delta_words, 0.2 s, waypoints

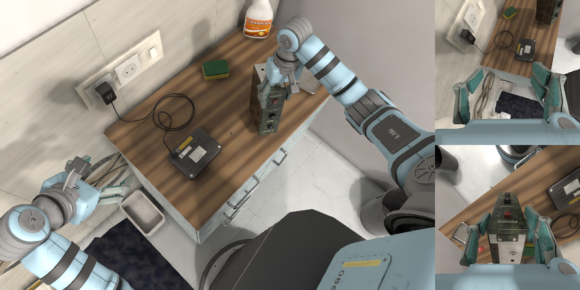R 201 731 469, 4 100 -8, -98 2 -21, 65. L -211 616 195, 21 75 62, 88 13 -45, 92. Camera 952, 4 92 39, 100 -4 0

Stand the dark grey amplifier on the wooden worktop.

R right 2 down 4 near 5 tipaway 2 close 9 L up 1 near 1 tipaway 0
